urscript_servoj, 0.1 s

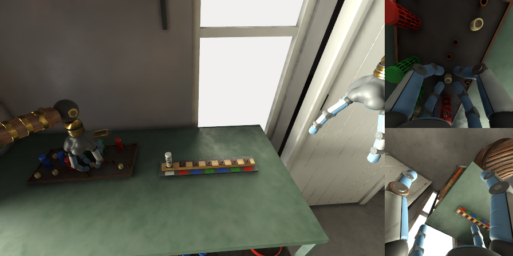R joints 70 103 -76 101 106 -101 -56, 628 -440 315, 0 0 -100, 0 100 0, 195, tips 0 -110 179, 109 0 179, 0 109 179, -109 0 179. L joints 72 87 -97 95 86 -84 94, 653 526 34, 0 0 -100, -33 -94 0, 41, tips 0 30 179, 30 0 179, 0 -31 179, -30 0 179. Torso joints 270. Base. Camera 123 9 678, 79 8 -61, 10 -99 0
servoj([1.2200, 1.8015, -1.3242, 1.7609, 1.8480, -1.7607, -0.9741]) # right
rq_move(0) # right
set_thumb([0.000, -0.110, 0.179]) # right
set_index([0.109, 0.000, 0.179]) # right
set_middle([0.000, 0.109, 0.179]) # right
set_ring([-0.109, 0.000, 0.179]) # right
servoj([1.2570, 1.5129, -1.6864, 1.6608, 1.5052, -1.4587, 1.6474]) # left
rq_move(201) # left
set_thumb([0.000, 0.030, 0.179]) # left
set_index([0.030, 0.000, 0.179]) # left
set_middle([0.000, -0.031, 0.179]) # left
set_ring([-0.030, 0.000, 0.179]) # left
set_torso([0.270])
set_base([0.000, 0.000, 0.0000])

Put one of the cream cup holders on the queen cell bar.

rq_move(214) # left
set_thumb([0.000, 0.025, 0.179]) # left
set_index([0.025, 0.000, 0.179]) # left
set_middle([0.000, -0.026, 0.179]) # left
set_ring([-0.025, 0.000, 0.179]) # left
set_base([0.000, 0.000, -0.0004])
